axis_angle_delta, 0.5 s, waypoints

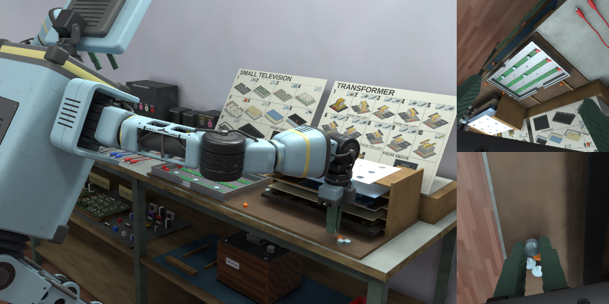R 451 -694 841, 0 0 -100, 99 13 0, 16. L 368 190 1174, 17 -45 -88, 86 50 -9, 110. Base. Camera -547 -1266 1353, 70 66 -28, 69 -72 3

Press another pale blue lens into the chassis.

right position: 1.0 18.5 5.6; gripper: 0.9
left position: 0.0 0.0 0.0
